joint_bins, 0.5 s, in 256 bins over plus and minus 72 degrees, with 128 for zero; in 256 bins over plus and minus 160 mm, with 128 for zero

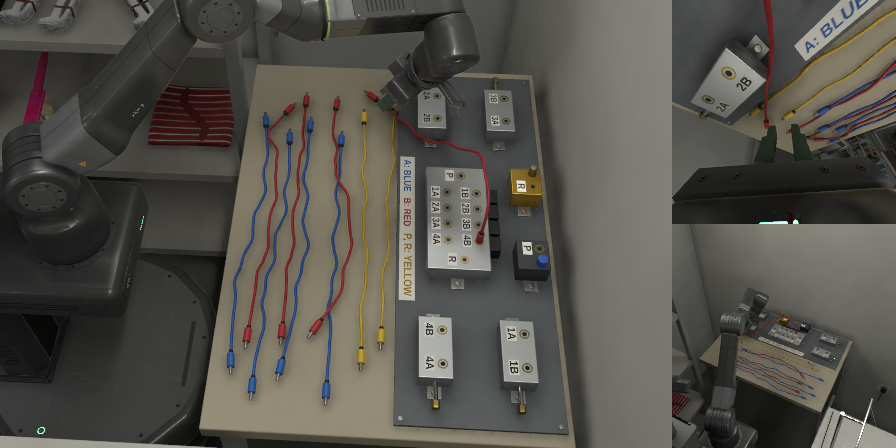R joints -17 55 43 24 100 57, 631 213 881, -39 30 -87, -62 -78 1, 20. Torso joints 329. Base. Camera 584 -811 1948, -3 57 -82, 100 5 0

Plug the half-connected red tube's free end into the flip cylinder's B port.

128 137 124 145 126 139 47 128 128 128 128
